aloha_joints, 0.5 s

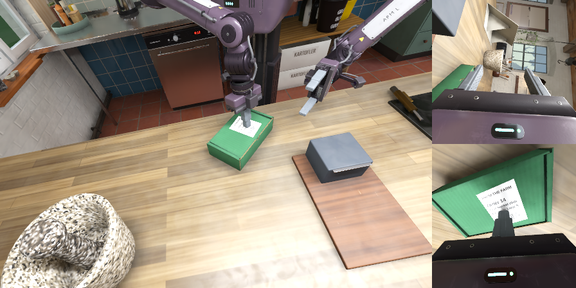R joints 97 -10 -108 79 -64 3 111, 436 163 82, 11 15 -98, -94 35 -6, 0. L joints -32 101 -52 136 82 -3 -34, 388 324 191, 99 -16 -5, 5 2 100, 80. Torso joints 815. Base. Camera 874 376 566, -50 -41 -76, -51 85 -13
[-0.559, 1.769, -0.914, 2.367, 1.440, -0.048, -0.596, 0.73, 1.686, -0.181, -1.882, 1.377, -1.116, 0.057, 1.933, 0.00, 0.815, 0.000, 0.000, 0.000]

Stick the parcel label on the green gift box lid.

[-0.559, 1.769, -0.913, 2.364, 1.438, -0.049, -0.592, 0.73, 1.674, -0.164, -1.890, 1.390, -1.110, 0.045, 1.926, 0.00, 0.815, 0.000, 0.000, 0.000]
